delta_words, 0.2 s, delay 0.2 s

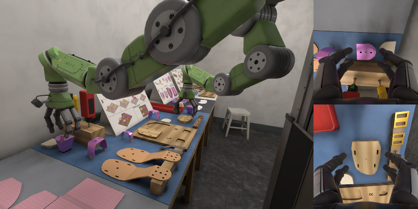R 189 297 941, 0 100 0, 88 0 -48, 91, tips 18 -53 147, 18 54 147, -18 53 147, -18 -54 147. L -342 263 556, 0 100 0, -91 0 40, 62, tips 18 39 147, 18 -39 146, -18 -39 146, -18 39 146. Base. Camera 347, 1 26 97, 100 -4 0

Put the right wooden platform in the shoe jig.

R right 0 open 1t500500500i500501500m500501500r500500500 L left 1 down 1 near 1 open 1i500501501m500501501r500499501 B500500500
